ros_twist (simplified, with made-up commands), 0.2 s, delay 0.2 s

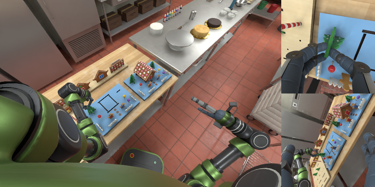R 417 -191 1247, 57 74 -36, 22 -56 -80, 126, tips 0 -75 146, 12 74 147, -12 74 147. L 351 490 979, -19 8 -98, 88 -42 -21, 1, tips 0 9 145, 12 -9 146, -12 -9 146. Base. Camera 98 18 1773, 50 13 -86, 26 -97 0

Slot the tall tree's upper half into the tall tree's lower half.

right_twist: {linear: {x: 0.000, y: 0.000, z: 0.000}, angular: {x: 0.00, y: 0.00, z: 0.00}}
right_gripper: {position: 0.126}
right_thumb: {thumb_x: 0.000, thumb_y: 0.000, thumb_z: 0.000}
right_index: {index_x: 0.000, index_y: 0.000, index_z: 0.000}
right_middle: {middle_x: 0.000, middle_y: 0.000, middle_z: 0.000}
left_twist: {linear: {x: 0.000, y: 0.000, z: 0.000}, angular: {x: 0.00, y: 0.00, z: 0.00}}
left_gripper: {position: 0.011}
left_thumb: {thumb_x: 0.000, thumb_y: 0.014, thumb_z: -0.001}
left_index: {index_x: 0.000, index_y: -0.019, index_z: 0.002}
left_middle: {middle_x: 0.000, middle_y: -0.019, middle_z: 0.002}
cmd_vel: {linear: {x: 0.000, y: 0.000}, angular: {z: 0.00}}
